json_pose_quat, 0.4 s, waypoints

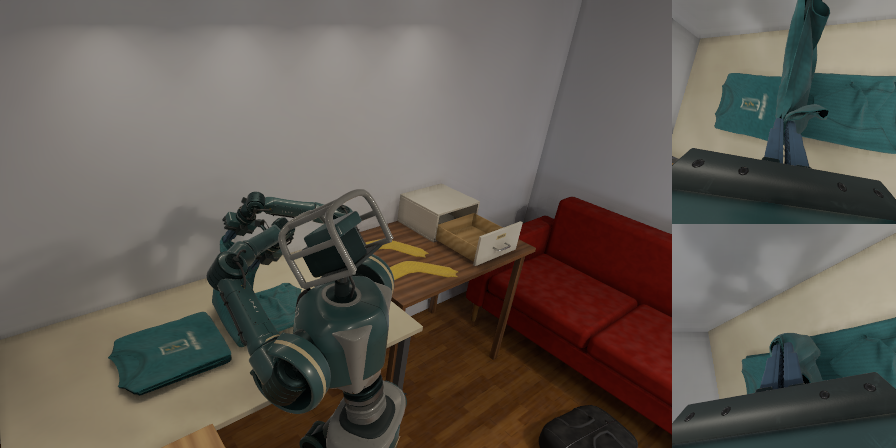R 628 -284 1093, 57 10 -81, -46 -79 -42, 3. L 448 -175 1091, 58 8 -81, -45 -79 -40, 4. Base. Camera -357 874 1944, 38 -80 -46, -89 -45 5
{"right": {"position": [0.628, -0.284, 1.093], "rotation": [0.141, -0.905, 0.295, -0.270], "gripper": 0.003}, "left": {"position": [0.448, -0.175, 1.091], "rotation": [0.134, -0.905, 0.292, -0.277], "gripper": 0.004}, "base": [0.000, 0.000, 0.000]}

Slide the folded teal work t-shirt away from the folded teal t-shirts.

{"right": {"position": [0.628, -0.285, 1.093], "rotation": [0.142, -0.905, 0.295, -0.271], "gripper": 0.000}, "left": {"position": [0.448, -0.177, 1.093], "rotation": [0.133, -0.905, 0.292, -0.278], "gripper": 0.007}}
